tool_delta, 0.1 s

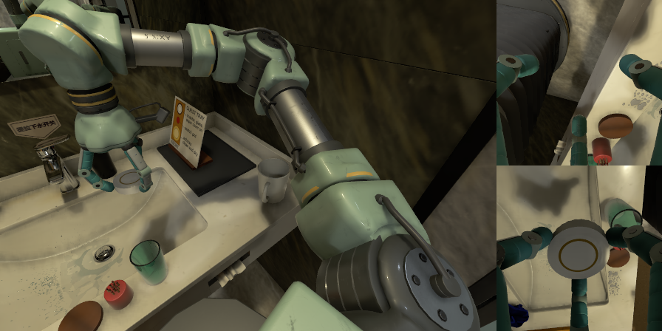R -231 287 323, 0 100 0, -2 0 -100, 59, tips 0 -38 146, 32 19 146, -32 19 146. L -335 417 -28, 0 100 0, -100 0 3, 86, tips 0 51 147, 44 -26 147, -44 -25 147. Base. Head -48 38. Camera 501, 0 62 79, 100 0 0

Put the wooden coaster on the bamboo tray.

R500500500500500500485t500504499i494498499m505498499 L500500500500500500499t500500500i500500500m500500500 B501529427
